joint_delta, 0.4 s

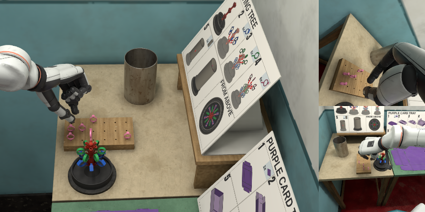R joints 0 -12 131 22 25 -78, 560 34 142, 27 -28 -92, 74 67 1, 0, tips 22 51 176, 23 82 178, 9 62 105, -14 57 94, -30 55 84. Torso joints 455. Base. Camera 134 -906 1157, 44 57 -69, 83 -56 6

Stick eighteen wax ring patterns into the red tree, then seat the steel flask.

R543512540786539098500t500500500i500500500m500500500r500500500l500500500 B500500500
